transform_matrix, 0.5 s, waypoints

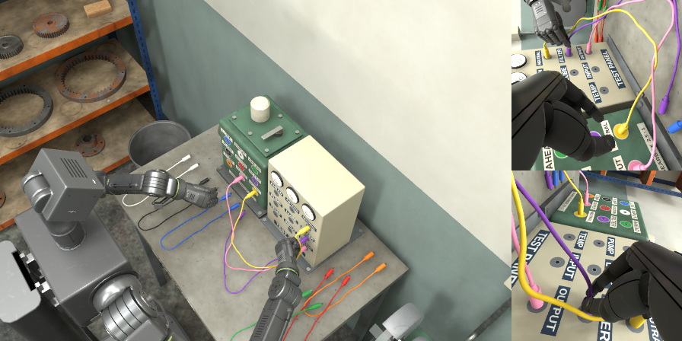R 570 -210 143, 87 12 -48, -2 98 21, 0, tips 13 32 105, 14 47 106, 6 38 53, -9 35 47, -18 34 43. L 460 76 156, 72 19 -67, -26 97 0, 9, tips 12 -24 104, 13 -55 105, 5 -37 63, -8 -34 56, -18 -32 50. Base. Camera 73 -689 1464, 35 47 -81, 80 -60 -1
right matrix: -0.498 -0.018 0.867 0.570 0.174 0.977 0.120 -0.210 -0.850 0.210 -0.484 0.143; gripper: 0.000; thumb: 0.013 0.032 0.105; index: 0.014 0.047 0.106; middle: 0.006 0.038 0.053; ring: -0.009 0.035 0.047; little: -0.018 0.034 0.043
left matrix: -0.647 -0.258 0.718 0.460 -0.174 0.966 0.191 0.076 -0.743 -0.002 -0.670 0.156; gripper: 0.009; thumb: 0.012 -0.024 0.104; index: 0.013 -0.055 0.105; middle: 0.005 -0.037 0.063; ring: -0.008 -0.034 0.056; little: -0.018 -0.032 0.050
base: 0.000 0.000 0.000

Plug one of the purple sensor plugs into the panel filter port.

right matrix: -0.500 -0.018 0.866 0.567 0.172 0.978 0.119 -0.209 -0.849 0.208 -0.486 0.144; thumb: 0.013 0.034 0.103; index: 0.014 0.045 0.104; middle: 0.006 0.037 0.057; ring: -0.009 0.035 0.050; little: -0.018 0.034 0.045
left matrix: -0.646 -0.258 0.718 0.459 -0.174 0.966 0.191 0.076 -0.743 -0.002 -0.669 0.157; ring: -0.008 -0.034 0.055; little: -0.018 -0.033 0.050
